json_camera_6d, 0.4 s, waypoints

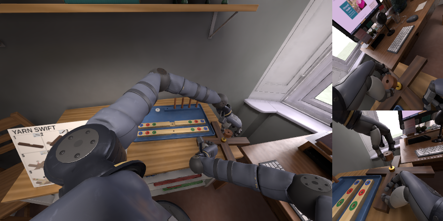R 238 193 672, -1 -12 99, 100 -3 1, 1, tips 19 34 124, 17 56 124, 6 44 73, -10 41 65, -21 39 58. L 354 127 631, 2 73 68, -95 -20 24, 35, tips 14 -22 124, 24 -72 126, 6 -72 125, -10 -43 56, -22 -41 51. Base. Head 46 44. Camera 637, 0 -72 -69
{"right": {"position": [0.238, 0.193, 0.672], "rotation": [-0.026, -0.993, -0.119, 1.000, -0.027, 0.009], "gripper": 0.001, "thumb": [0.019, 0.034, 0.124], "index": [0.017, 0.056, 0.124], "middle": [0.006, 0.044, 0.073], "ring": [-0.010, 0.041, 0.065], "little": [-0.021, 0.039, 0.058]}, "left": {"position": [0.354, 0.127, 0.631], "rotation": [-0.314, 0.651, -0.691, -0.949, -0.204, 0.240], "gripper": 0.035, "thumb": [0.014, -0.022, 0.124], "index": [0.024, -0.072, 0.126], "middle": [0.006, -0.072, 0.125], "ring": [-0.010, -0.043, 0.056], "little": [-0.022, -0.041, 0.051]}, "base": [0.000, 0.000, 0.000], "head": [0.803, 0.763]}

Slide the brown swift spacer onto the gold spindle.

{"right": {"position": [0.237, 0.202, 0.680], "rotation": [-0.016, -0.996, -0.089, 1.000, -0.017, 0.019], "gripper": 0.005, "thumb": [0.015, 0.033, 0.124], "index": [0.015, 0.061, 0.125], "middle": [0.006, 0.044, 0.073], "ring": [-0.010, 0.041, 0.064], "little": [-0.021, 0.039, 0.058]}, "left": {"position": [0.354, 0.151, 0.656], "rotation": [-0.327, 0.647, -0.689, -0.945, -0.208, 0.253], "gripper": 0.019, "thumb": [0.018, -0.056, 0.113], "index": [0.022, -0.054, 0.121], "middle": [0.006, -0.056, 0.119], "ring": [-0.011, -0.043, 0.055], "little": [-0.022, -0.041, 0.051]}, "base": [0.000, 0.000, 0.000], "head": [0.802, 0.763]}
